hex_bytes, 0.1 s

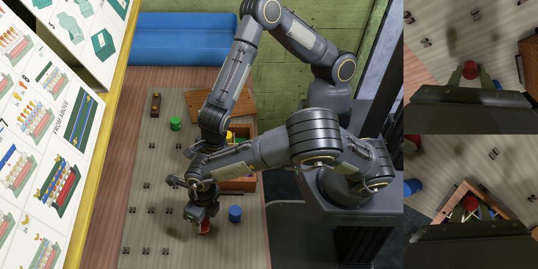R 33 983 764, 0 100 0, -69 0 72, 35. L 0 991 589, 0 100 0, 52 0 86, 41. Base. Camera 1050, 0 73 68, 100 0 0

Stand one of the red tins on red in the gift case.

8008008008008008008B9800800800800800800FDC800800800
